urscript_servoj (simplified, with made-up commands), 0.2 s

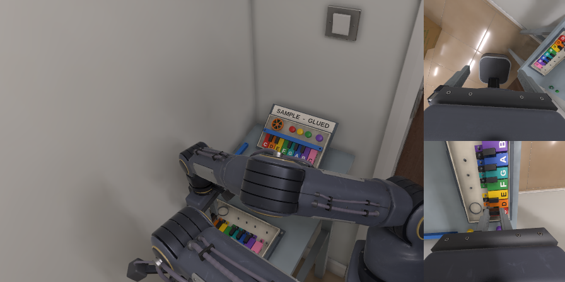R joints -29 66 -74 88 51 63 160, 508 -303 55, -4 2 -100, 45 89 0, 22. L joints -30 29 3 86 -19 77 38, 444 39 264, 0 0 -100, 0 -100 0, 110. Torso joints 501. Base. Camera 324 285 901, 18 -71 -68, -98 -13 -12
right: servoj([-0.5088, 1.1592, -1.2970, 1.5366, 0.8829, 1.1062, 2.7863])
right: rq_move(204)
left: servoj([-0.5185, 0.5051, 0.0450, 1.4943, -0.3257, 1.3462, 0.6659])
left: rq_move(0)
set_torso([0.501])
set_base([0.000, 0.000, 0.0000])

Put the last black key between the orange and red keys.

right: servoj([-0.5008, 1.1648, -1.2896, 1.5359, 0.8878, 1.0980, 2.7817])
right: rq_move(227)
set_base([0.000, 0.000, 0.0003])
